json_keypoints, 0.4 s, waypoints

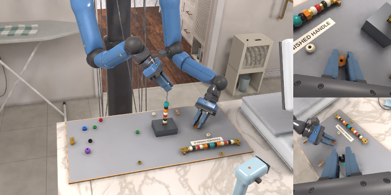R 509 97 247, 37 59 -71, 84 -54 -1, 17. L 526 249 27, 41 -57 -71, -81 -59 0, 19. Base. Camera 1511 -282 921, -79 23 -57, 25 97 3
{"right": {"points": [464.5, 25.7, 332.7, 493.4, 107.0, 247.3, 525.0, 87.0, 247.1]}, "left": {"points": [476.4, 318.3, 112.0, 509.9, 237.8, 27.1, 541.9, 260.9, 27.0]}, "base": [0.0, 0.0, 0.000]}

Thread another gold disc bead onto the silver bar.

{"right": {"points": [464.3, 25.0, 275.2, 486.9, 110.4, 189.9, 531.2, 82.3, 189.6]}, "left": {"points": [476.4, 318.1, 112.6, 512.3, 239.5, 27.7, 539.5, 259.2, 27.6]}, "base": [0.0, -0.2, 0.000]}
